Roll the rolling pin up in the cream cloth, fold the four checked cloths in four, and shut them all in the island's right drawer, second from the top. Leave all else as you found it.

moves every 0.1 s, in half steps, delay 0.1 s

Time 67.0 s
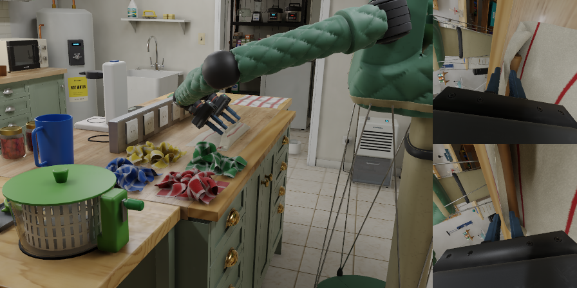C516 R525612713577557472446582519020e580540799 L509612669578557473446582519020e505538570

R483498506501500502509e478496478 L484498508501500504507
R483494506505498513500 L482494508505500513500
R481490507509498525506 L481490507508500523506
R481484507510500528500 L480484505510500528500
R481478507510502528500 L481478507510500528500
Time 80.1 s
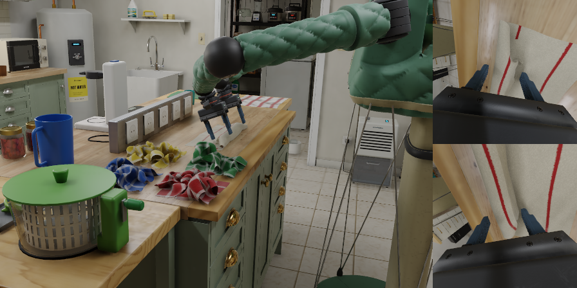C516 R523616714537592487413539531068e587528809 L507616667537592487413539531068e506527555

R504464501496500489500 L503462501496500489500
R508462499493500481508e485496488 L506462498494500483507
R508460497493500479500 L508460497493500479500
R508460497493500479507 L509460497493500479508
R511464496493500479500 L512462498493500479500
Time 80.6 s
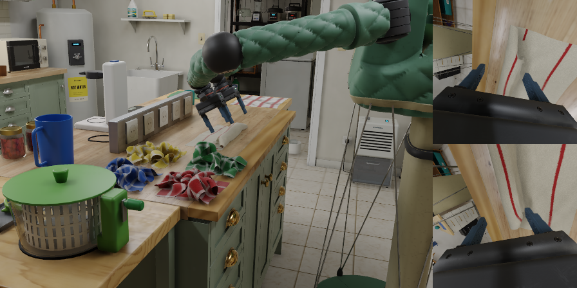C516 R524607714549586483419551529090e585525809 L507607667549586483419551529090e505524556

R515466495492500477510 L514466497492500477510
R528472488491500474500 L529472498491500474500
R540474480490500472510 L548474498489500470510e495512527
R552480473489500470500e490524484 L560478496488500470500
R558484471489500470500e493526486 L564482495488500470500
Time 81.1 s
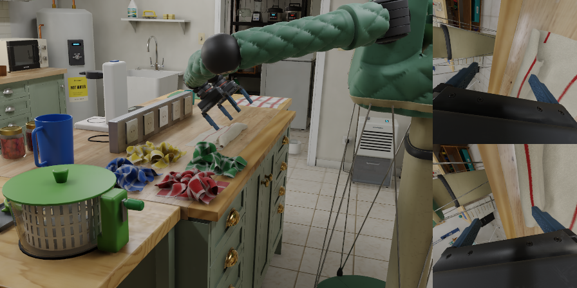C516 R530600711566571477433570524110e584527807 L514599666567571477433571524110e505525559

R553496475491500475500e495530487 L558498490491500475500
R541510484494500483500e499530490 L545512489494500483500
R536520487496500489500 L536520487496500489500
R535526490497500491500 L534526488497500491500
R531524491497500492500 L530524489498500494500
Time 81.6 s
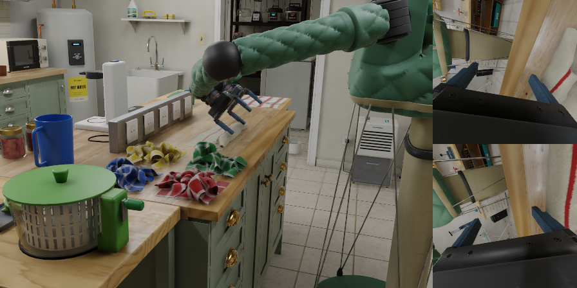C516 R542602706578556473447583519110e585533806 L527602663578556473447583519110e506530560

R527522493 L527520493
R525518491 L525516493
R525516491 L525516491
R523514494 L523514492
R521512495 L521512493
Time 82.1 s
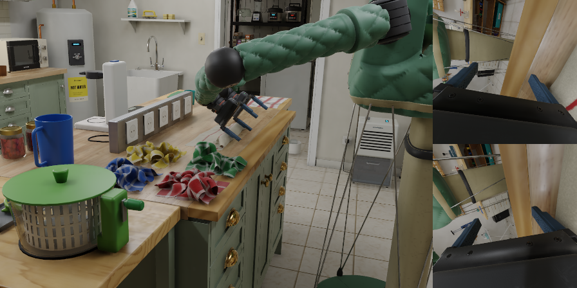C516 R549608703579554472449584518110e588538806 L534608661579555472448584518110e507535558

L514506497
R506500498
Re491498493
hold
hold
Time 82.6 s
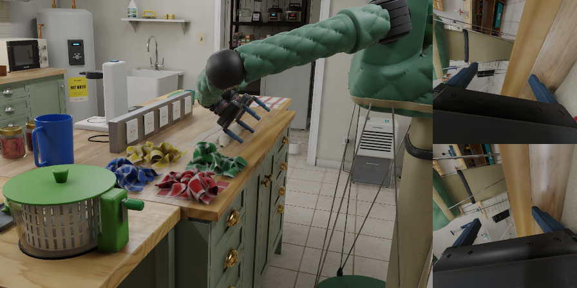C516 R550609703579554472449584518110e588539807 L535609661579555472448584518110e508536557

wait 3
L500498500
hold
hold
L503498501
hold
R502500499 L504500501
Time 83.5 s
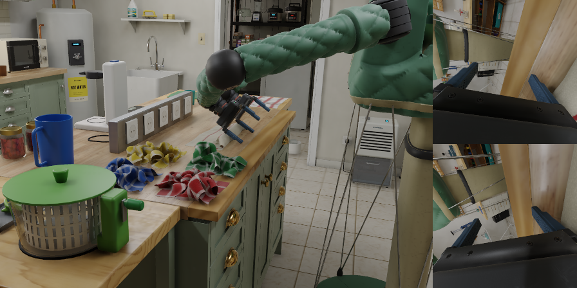C516 R550609703579554472449584518110e588538807 L535609661579555472448584518110e508536558

R502504499 L506502500
R495502504 L498502501
R480496509 L481496507
R468490511 L468490511e491494529
R464486513 L465486514
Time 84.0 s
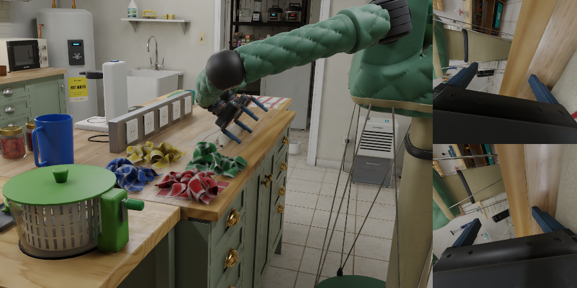C516 R547609704579554472449584518110e587539806 L532609662579555472448584518110e508536558

R467486514 L466486512
R467486514 L466486512
R468486511e476494481 L467484514
R466486512e476492481 L467484514
R466486512e476494479 L467486514
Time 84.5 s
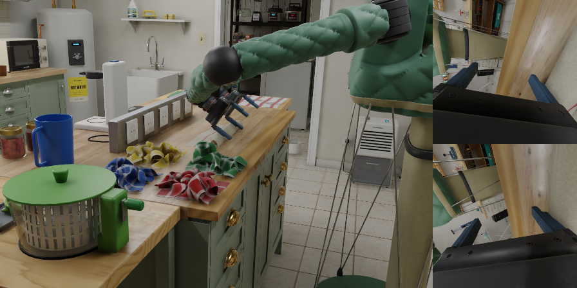C516 R536606708579554472449584518110e583536803 L522606665579555472449584518110e506534564

R467486514 L466486512
R469486513 L468486511
R469486513 L468486511e491496535
R466488512 L467488514e490494539
R464490513 L465490514
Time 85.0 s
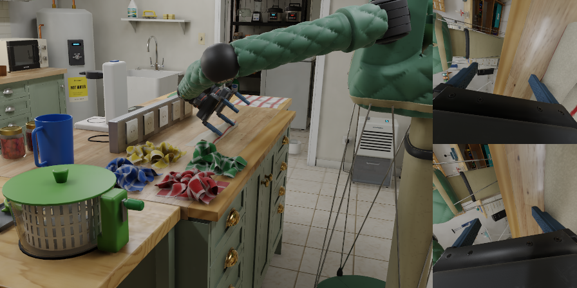C516 R528603711579554472449584518110e580534801 L513603668579555472449584518110e504532567

R464492513 L467492514
R472492510 L472492510
R481492507 L479494507
R486494507 L485494505
R491494505 L492494503
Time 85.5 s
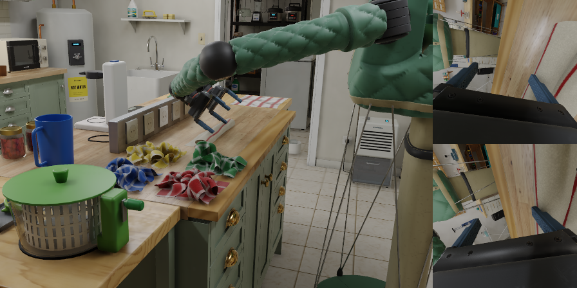C516 R519602714579554472449584518110e576533797 L504602671579555472449584518110e503531573

hold
L503498501
hold
hold
hold
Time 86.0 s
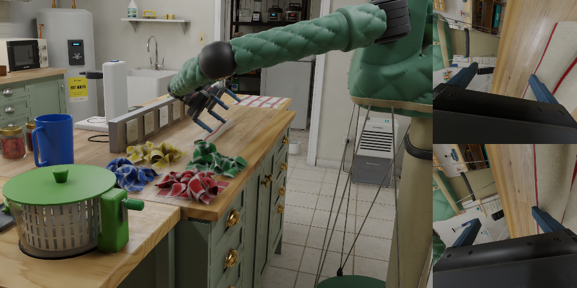C516 R519601714579554472449584518110e576533797 L504601671579555472448584518110e503531573

hold
R506492498e490498489 L506490498
R508486497 L509486497
R511484496 L515486495
R517492494 L520492495
R525500493 L525498493
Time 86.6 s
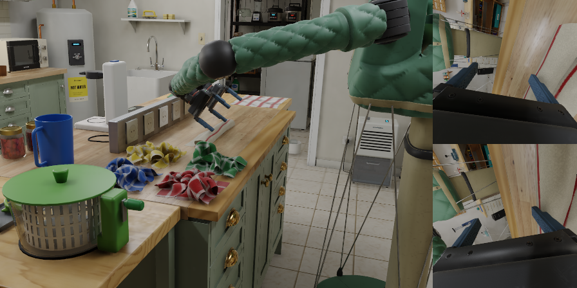C516 R520599713579554472449584518110e577532798 L506600671579555472448584518110e503530572

R531506491 L531504491e501508504
R536510487 L534510488e503510501
R538514487 L538514487e504514499
R538518489 L540520486e504522501
R537520489 L538520487e504520501
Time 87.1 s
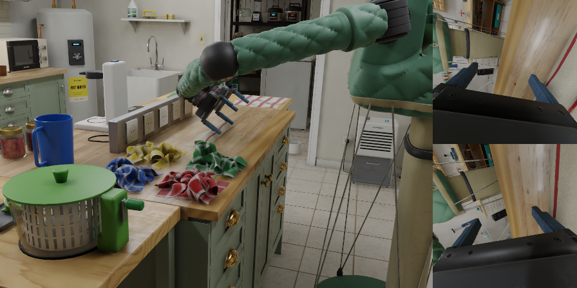C516 R528603710579554472449584519110e580533801 L514603668579555472448584518110e504531568

R538524487 L537522489e504518501
R536526487 L535524490
R523516494 L523516492
R510504499
hold
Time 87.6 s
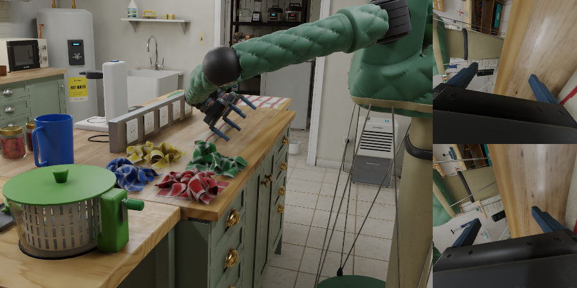C516 R536608708579554472449584518110e583537802 L521608665579555472449584518110e505534564

L503496501
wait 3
R501496502
hold
R502498499
hold
hold
R499502503 L498502501
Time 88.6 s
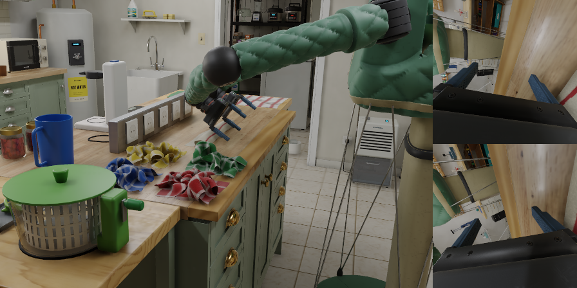C516 R536608708579554472449584518110e583537802 L521608665579555472448584518110e506534564

R495506504 L494506502
R483500506 L484502508
R470492511e478496478 L470492512
R464488513e475492477 L465486514
R464486513e474496475 L464486513
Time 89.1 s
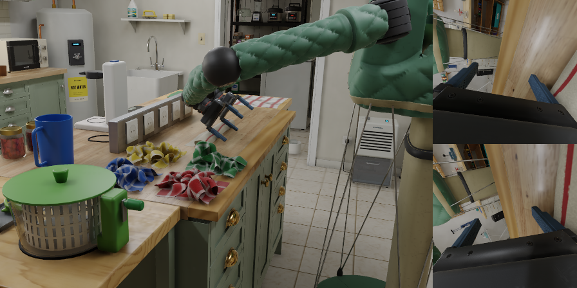C516 R532609709579554472449584518110e581537801 L517609667579555472449584518110e505534567

R467486514e477498476 L466486512
R467486514 L466486512
R467486514 L467484514
R468486511 L467486514
R466486512 L469486513e492496543
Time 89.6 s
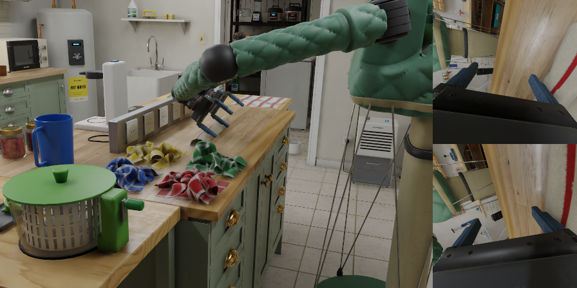C516 R522606713579554472449584518110e577535798 L507605670579555472449584518110e504533572

R464484513 L466486512e489480546
R467484514 L464486513500500500500e486470551
R467486514 L465486514e490480550
R464490513e470496464 L467486514e494496549
R462490513e463482460 L464490513e496504550
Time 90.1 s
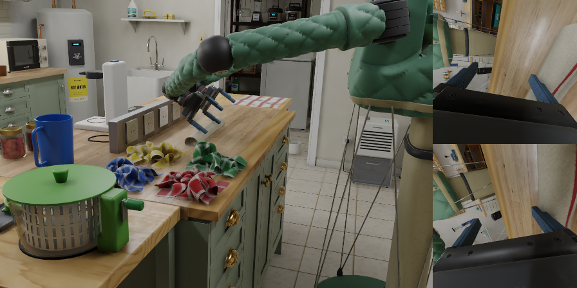C516 R512603716579554472449584518110e573533794 L498603674579554472449584518110e501527579

R464490513e460474459 L462490513
R464488513e467482461 L464490513
R470490512e472498461 L472490512e498500549
R475492509 L478492510e498494547
R486494507 L483494506e497492546
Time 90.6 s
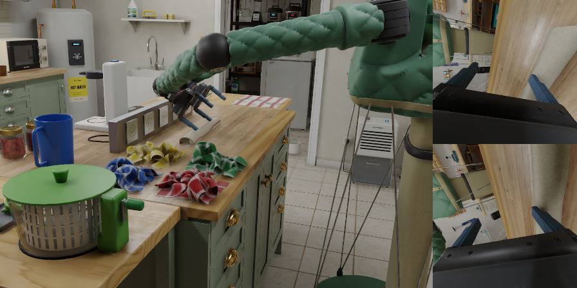C516 R502600720579554472449584518110e567527788 L488601677579554472449584518110e500525586

R489494506 L489494506e497494546
hold
L502496499
hold
hold
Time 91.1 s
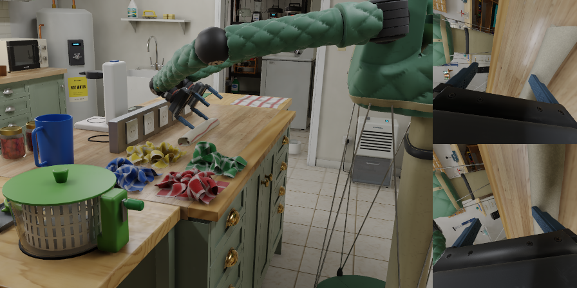C516 R499600721579554472449584518110e565527786 L485600678579554472449584518110e499521590

R502484499 L504484499
R504472499 L504472501
R506466500 L506466500
R510470499499500503491 L510470499501500502491
R513476500503500514500 L509474497504500511500
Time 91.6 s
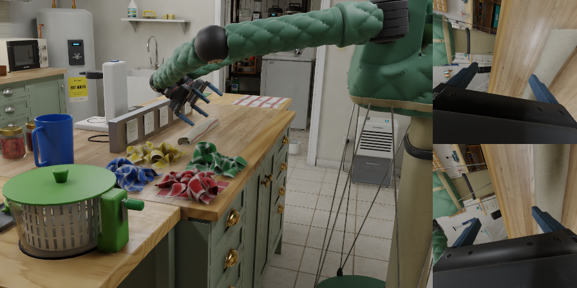C516 R499595721579554472449584518110e566524788 L485595678579555472449584518110e499518587

R513482502508500523488e505474515 L509480495508500523482e497474486
R518482504509500526500 L511482490510500528500e498468475
R524482507510500528491 L517482488510500528491e500474470
R529482509511500530500 L521484482510500528500e503476461
R534484512510500528492 L522484479510500528491
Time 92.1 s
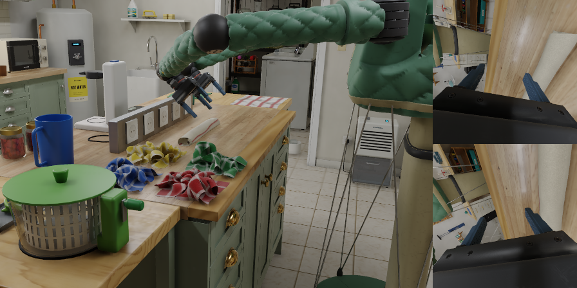C516 R503591721568570476434572523083e572516797 L488591676568570476434572523083e499511578

R539484514510500528500 L525486474510500528500
R546484518510500528491 L528484471510500528492
R553484519510500528500 L535484467510500528500
R559486522510500528491 L538486463510500528491e514476442
R563488522509500526500e557480548 L539486461510500528500
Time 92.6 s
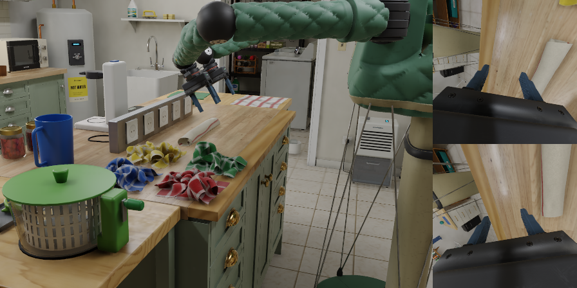C516 R513588725547587484418549529066e585508811 L494588669547587483418550529066e502503561

R568488525509500526491e558478545 L542486458509500526491
R573488527510500528500 L547486452510500528500
R578490528510500528491 L550492449510500528491
R585490532510500528500 L555490445510500528500
R590492532510500528491 L558492442509500526491e534494427
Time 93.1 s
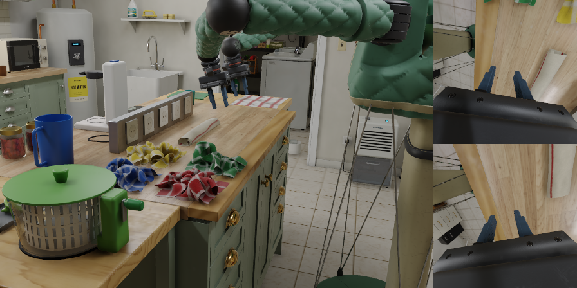C516 R531585732523597492408524532039e604502825 L505585657522597492408524532039e509496541

R592494533509500526500 L560494441509500526500e536496428
R589496530509500525500 L557496444509500526500e536498434
R560498521505500515500 L537498461506500517500
R524498507502500506500 L514496487
hold
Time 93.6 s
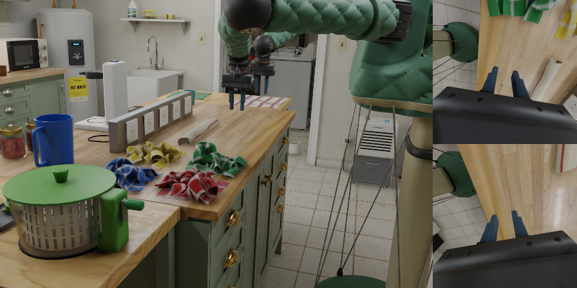C516 R553584740499600500406500533030e629500837 L520584643499600500406499533030e519495522

hold
hold
hold
L508494497
R508494497 L507494495
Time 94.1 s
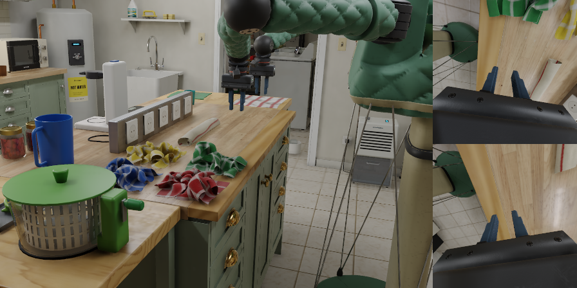C516 R552584740500600500406500533030e629500837 L519584644500600500406500533030e519495522

hold
hold
hold
B500502500
B499507500
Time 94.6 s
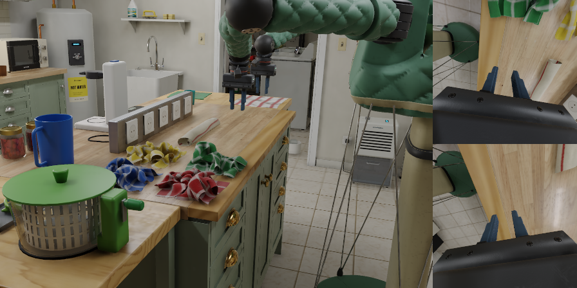C516 R553584740500600500406500533030e628500837 L519584643500600500406500533030e519495521

B498514500
R502496495 B496521500
B495529500
B494536501
B493542501
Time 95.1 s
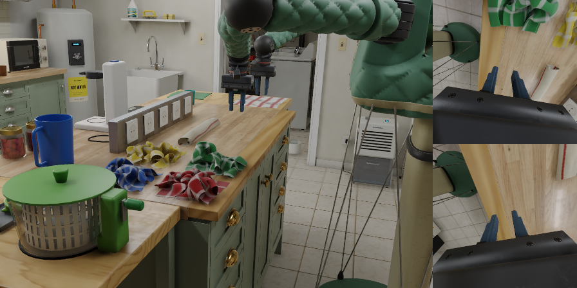C516 R552584732500600500406500533030e627500828 L518584635500600500406500533030e518495512

B491548501
B491552500
B491554500
B490559501
L502498499 B489562501
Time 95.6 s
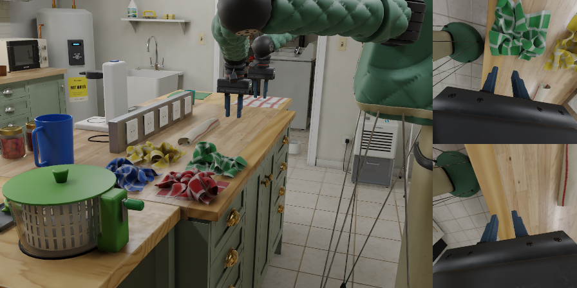C516 R547584706500600500406500533030e623500803 L514584609500600500406500533030e514495487

B489562501
B489561501
B489560501
B490559500
B491555500
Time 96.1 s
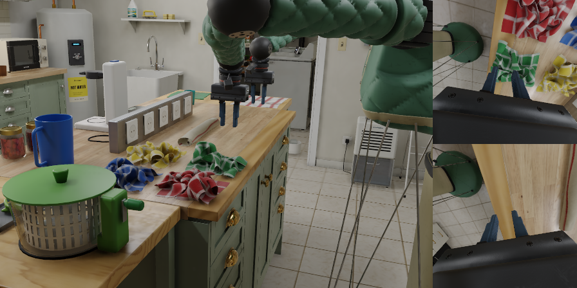C516 R541584670500600500406500533030e616500764 L508584573500600500406500533030e508495449

B491552501
B492546501
B493541501
B494535500
B495528500
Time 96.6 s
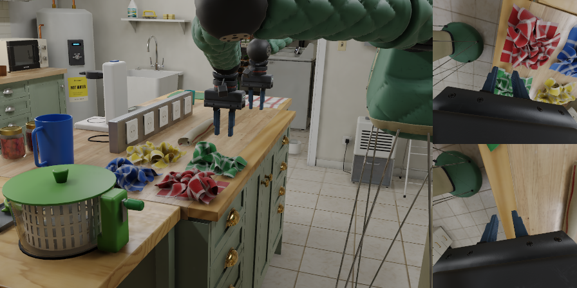C516 R537584646500600500405500533030e612500744 L504584550500600500405500533030e505495429

B496521500
B498513500
hold
hold
hold
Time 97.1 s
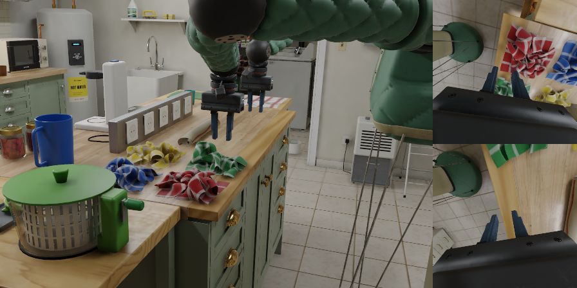C516 R536584637500600500405500533030e611500735 L503584540500600500405500533030e503495419

hold
hold
hold
R493520475 L511522520
R485544456 L517544545
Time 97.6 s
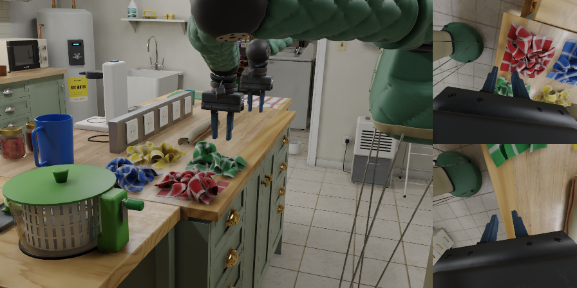C516 R536584637500600500406500533030e609501734 L503584541500600500405500533030e502496420

R478558448 L520558559
R477556451 L519556557
R482554447e431532465 L523554555e464534574
R486552446501500502497 L524552553e467532577
R485552444 L526552552e470536574
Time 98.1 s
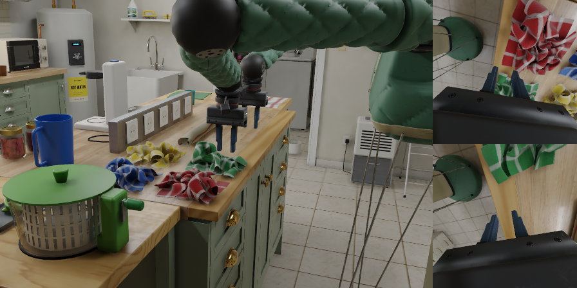C516 R530598625500600500406500533030e595508728 L507598554500600500405500533030e494503435

R484554446 L523552554e475544574
R479552446 L521554556e477544574
R481552450 L519552550e481540568
R489530468 L513532532
hold
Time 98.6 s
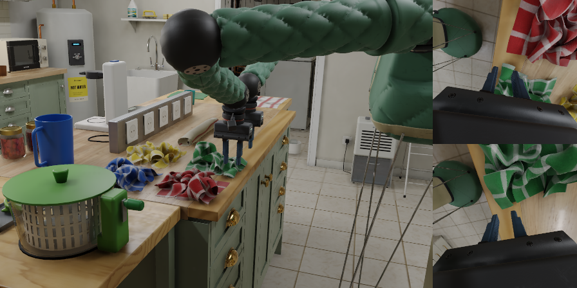C516 R525613611500600500405500533027e579517717 L512613568500600500405500533030e488512454

R504496499
hold
hold
hold
R498500501 L498500501
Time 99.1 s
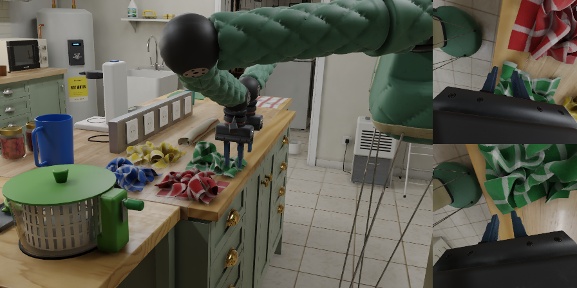C516 R525614610500600500406500533027e578518716 L513614570500600500405500533030e487513455

R496500501 L498502501
L500500500
hold
hold
R502512499 L502512499
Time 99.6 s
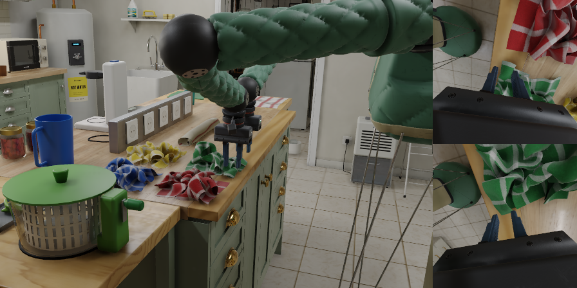C516 R524614610500600500406500533027e578518716 L512615570500600500405500533030e487514455

R500528500 L501526502
R500534500 L499532503
R500528500 L499526503
R502522499 L500522500
R502516499 L502516499
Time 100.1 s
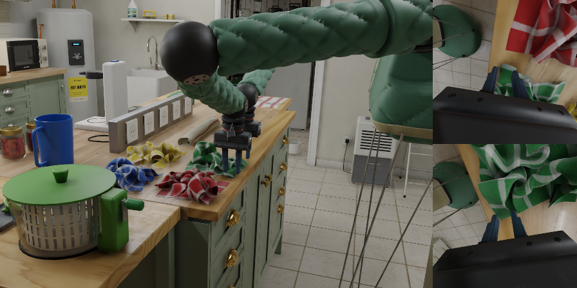C516 R523621610500600500406500533027e578522715 L512621570500600500405500533030e487517457

R501512497 L502510499
R501508497 L503506501
R502504499 L502506499
R502502499 L502504499
R502504499
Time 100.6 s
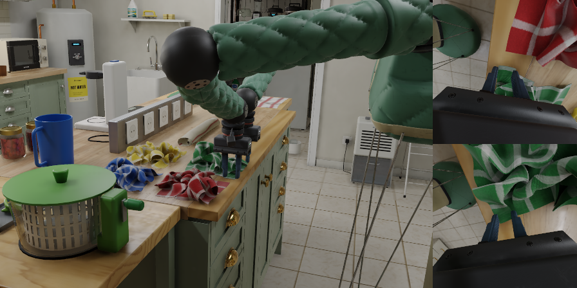C516 R523624610499600500406499533027e577524715 L512624570500600500405500533030e487519457

hold
hold
R502504499499502498494 L502502499500502500493
R500504500499502498490 L500502500500500500490
L500502500500500500500
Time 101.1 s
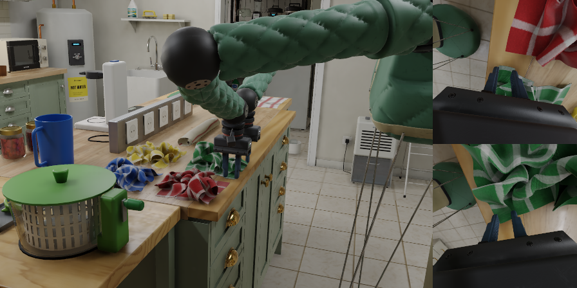C516 R523624610500600500406500533027e577524715 L512624571500600500406500533020e487520457

R500504500500500500490 L500502500500500500493
R500504500 L497502499
R501504502500498500495 L497502499500500500496
hold
R500504500501500497497 L498502501500500500496
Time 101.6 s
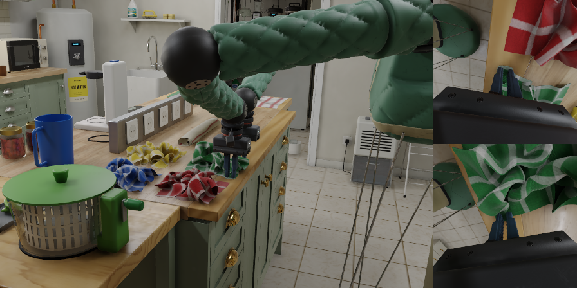C516 R522624610499600500406499533008e578524715 L511624571500600500406500533010e487519457

hold
R500504500 L498502501500500500495
R500504500 L498502501
R500504500 L498502501
R501504502
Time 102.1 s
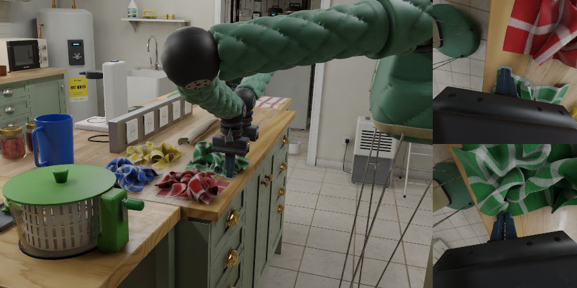C516 R522624610500600500406500533004e577524714 L511624571500600500406500533000e487519457

hold
hold
R502504499
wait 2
L501492497500494500500
L503480497500490500500e499492503
R502504499501500502500 L506474498500488500500
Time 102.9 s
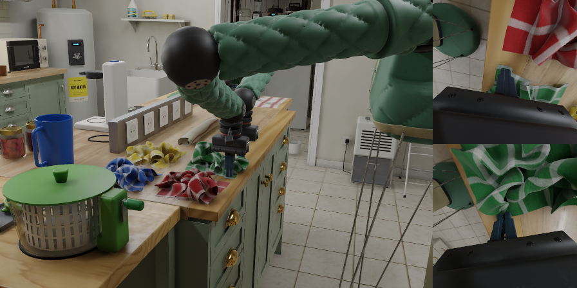C516 R522624610500600500406500533004e577524714 L510623571500600500405500531000e487519457

L506474498500486500510
L506480498500478500507
L508486497498470501506
L508490499500466500500
L506488500500464500504
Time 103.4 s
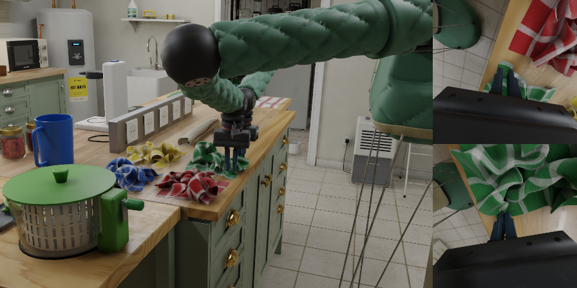C516 R522624610500600500406500533004e577524715 L512618571500600500401500512006e488518456

L506490498500464500500e501504502
L508492497500464500504e501506502
Re492500494 L506492500500464500500
L506492500500466500505
L506492500500466500500
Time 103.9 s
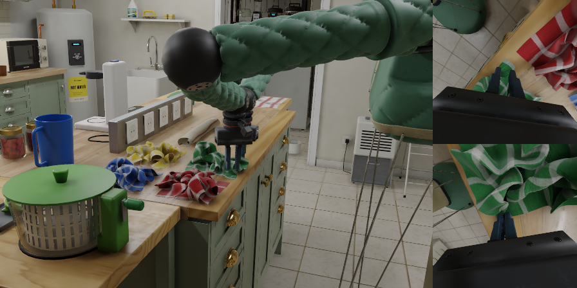C516 R522624611500600500406500533004e577524714 L513616571500600500402500479023e488520454

L508496497500464500504
L506496500500464500500
L504496501500464500500
L503498501500466500500
L502498499500464500500
